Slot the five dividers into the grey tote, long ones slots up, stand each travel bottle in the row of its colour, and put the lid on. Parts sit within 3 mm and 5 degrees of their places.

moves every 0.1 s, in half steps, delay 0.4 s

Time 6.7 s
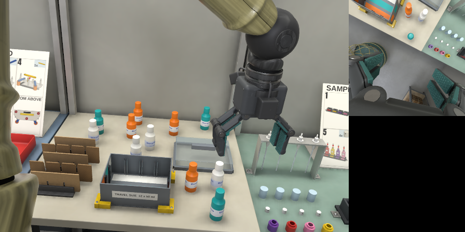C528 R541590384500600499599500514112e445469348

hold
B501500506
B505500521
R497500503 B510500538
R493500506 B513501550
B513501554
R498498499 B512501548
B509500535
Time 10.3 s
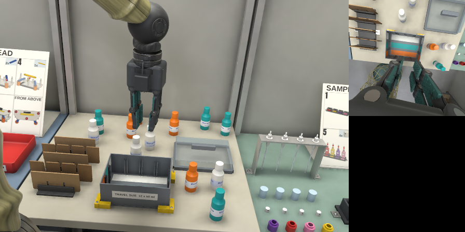C528 R486598421500600499597500477026e413470356

R449514510502536501500e503490482
R447514511500536500500e504490484
R446514509500536500500e505492488
R447516511501536502500e505492490
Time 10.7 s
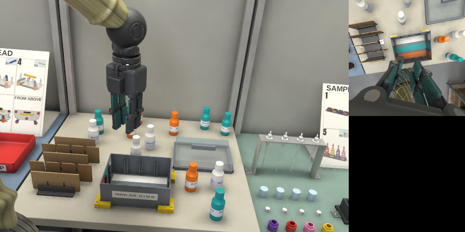C528 R474602423500600499587500450026e405473356

R447518511501536502500e509494493
R447520511501536502500e507496496
R447522511501536502500e506496500
R449526510500536500500e507498504
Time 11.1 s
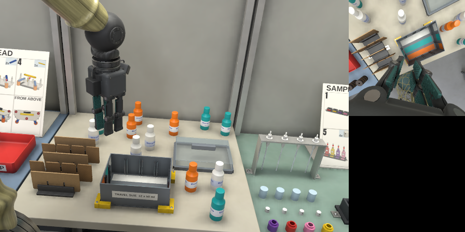C528 R462605426500600500570499428026e405471352

R449534510500538500500e503504510
R447540511501538502500e492512517
R446544509501536502500e487516520
R449546510502536499500e488518524
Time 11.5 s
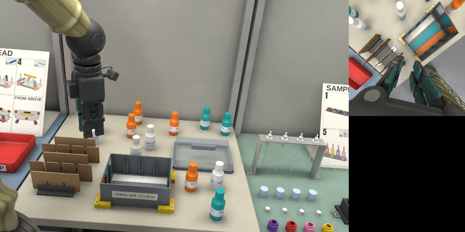C528 R452610428500600500550500413026e405471352

R453544509500534500500e493516525
R457540508501530502500e496514524
R464532506502524501500e506508519
R474522505502516501500e504506513
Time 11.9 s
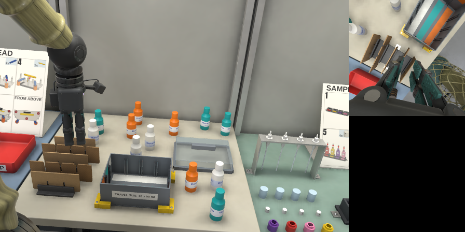C528 R439620431500600499520499402026e403473355

R486516502501508502500e501508512
R496514501500504500500e503506512
R500508500e504502507
Re502500501
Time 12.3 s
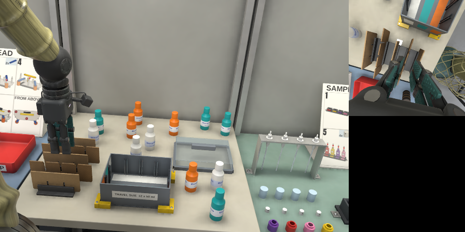C528 R430628432500600500499500400026e402477360

R499500498
hold
hold
hold
